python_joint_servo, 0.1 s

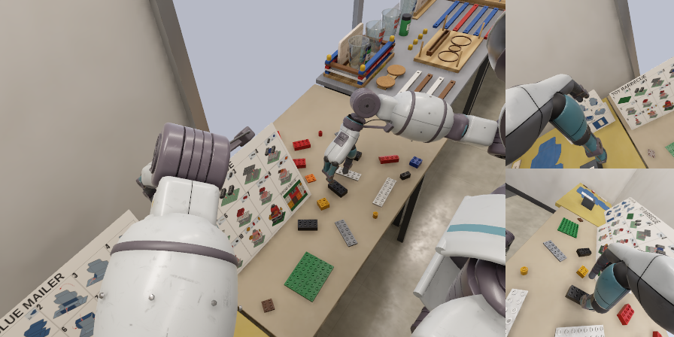R joints 21 41 -14 116 72 -81 -47, 504 -217 87, 0 2 -100, 23 97 2, 27, tips 21 25 153, 22 91 154, 8 54 93. L joints 105 80 -66 134 78 -86 53, 520 329 506, 0 0 -100, -100 0 0, 119, tips 22 14 152, 30 -130 154, 6 -130 154. Torso joints 534. Base. Camera 110 517 1052, 50 -46 -74, -76 -64 -12
right.servo_j([0.362, 0.714, -0.241, 2.023, 1.252, -1.408, -0.818])
right.gripper.move(0.027)
right.move_thumb(0.021, 0.025, 0.153)
right.move_index(0.022, 0.091, 0.154)
right.move_middle(0.008, 0.054, 0.093)
left.servo_j([1.839, 1.404, -1.150, 2.337, 1.355, -1.493, 0.917])
left.gripper.move(0.119)
left.move_thumb(0.022, 0.014, 0.152)
left.move_index(0.030, -0.130, 0.154)
left.move_middle(0.006, -0.130, 0.154)
torso.move(0.534)
base.move(0.000, 0.000, 0.000)

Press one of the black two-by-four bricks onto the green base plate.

right.servo_j([0.347, 0.704, -0.249, 1.996, 1.233, -1.380, -0.837])
right.move_middle(0.009, 0.054, 0.093)
